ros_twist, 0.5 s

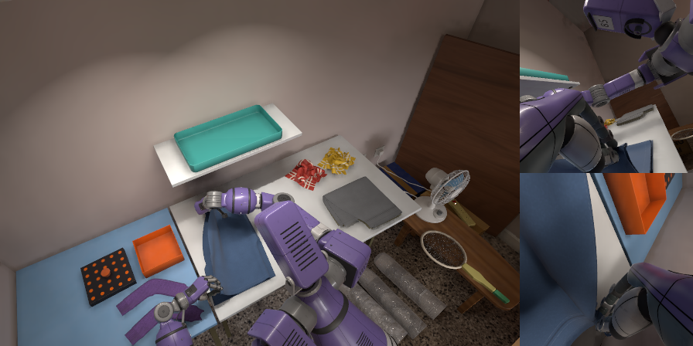R 755 -118 75, 35 -64 -68, 56 73 -39, 0, tips 15 40 125, 22 56 126, 3 52 127, -12 47 122. L 420 154 102, -28 -67 -69, 1 71 -70, 0, tips 16 -33 124, 21 -48 125, 4 -47 126, -12 -47 122. Base. Camera -59 424 1329, 44 -51 -74, -78 -63 -3

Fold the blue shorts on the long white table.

right_twist: {linear: {x: 0.001, y: 0.002, z: -0.004}, angular: {x: -0.02, y: 0.02, z: 0.01}}
right_gripper: {position: 0.000}
right_thumb: {thumb_x: 0.000, thumb_y: 0.000, thumb_z: 0.000}
right_index: {index_x: 0.000, index_y: 0.000, index_z: 0.000}
right_middle: {middle_x: 0.000, middle_y: 0.000, middle_z: 0.000}
right_ring: {ring_x: 0.000, ring_y: 0.000, ring_z: 0.000}
left_twist: {linear: {x: 0.001, y: 0.005, z: -0.015}, angular: {x: -0.02, y: 0.01, z: 0.01}}
left_gripper: {position: 0.000}
left_thumb: {thumb_x: 0.000, thumb_y: 0.000, thumb_z: 0.000}
left_index: {index_x: 0.000, index_y: 0.000, index_z: 0.000}
left_middle: {middle_x: 0.000, middle_y: 0.000, middle_z: 0.000}
left_ring: {ring_x: 0.000, ring_y: 0.000, ring_z: 0.000}
cmd_vel: {linear: {x: 0.000, y: 0.000}, angular: {z: 0.000}}
